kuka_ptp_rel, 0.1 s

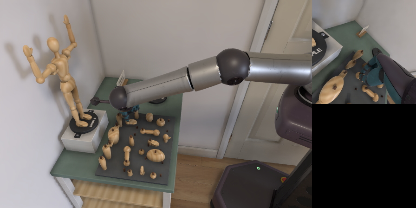R joints -42 81 -22 33 -16 71 102, 677 299 89, 0 0 -100, 52 -86 0, 0, tips 15 38 124, 16 56 126, 7 44 66, -10 41 59, -22 41 54. Torso joints 680. Camera 218 763 745, 41 -62 -67, -84 -55 -1

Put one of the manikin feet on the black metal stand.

PTP_REL {A1 0.58, A2 -2.02, A3 -0.29, A4 3.05, A5 -0.10, A6 -1.38, A7 -0.54}
